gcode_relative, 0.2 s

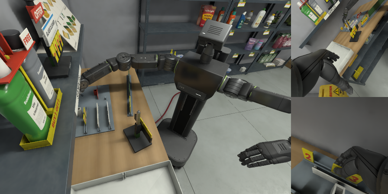R 681 -526 919, 27 32 -91, 77 -64 0, 3, tips 13 29 104, 20 45 105, 5 44 106, -8 33 55, -18 33 50. L 482 340 1148, 1 0 -100, -55 84 0, 81, tips 13 10 103, 18 -89 104, 3 -90 105, -11 -90 102, -24 -88 86. Base. Camera 885 118 1609, -61 -37 -70, -58 81 7

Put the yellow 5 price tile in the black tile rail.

T1 G91 G1 X0.8 Y0.3 Z14.9 A0.0 B0.0 C0.0 S0.0
T1 M100 (thumb) 0.1 -0.5 0.1
T1 M100 (index) -0.8 1.7 0.3
T1 M100 (middle) 0.1 -3.3 0.3
